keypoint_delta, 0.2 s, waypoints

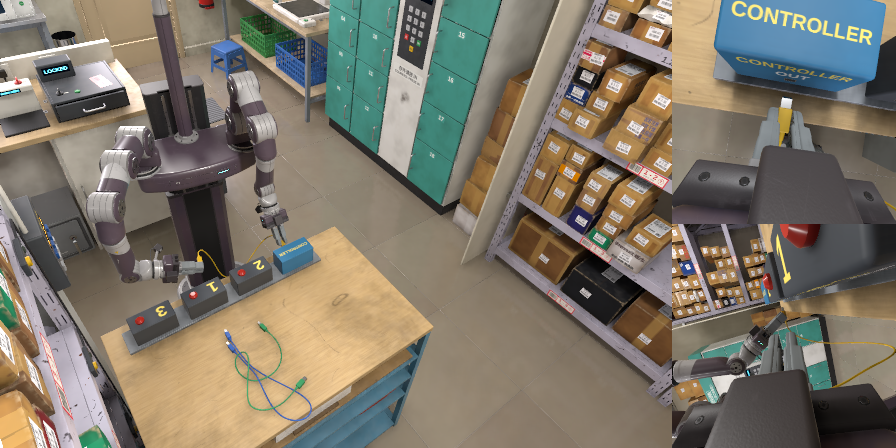R -411 1248 1032, 91 25 33, -24 97 -8, 7. L -144 1306 1227, 30 86 -41, -81 0 -58, 15. Base. Camera 1358, 4 70 71, 100 -5 0

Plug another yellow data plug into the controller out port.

R501500499498507500501494501 L509505486511500509487500492 B500500500
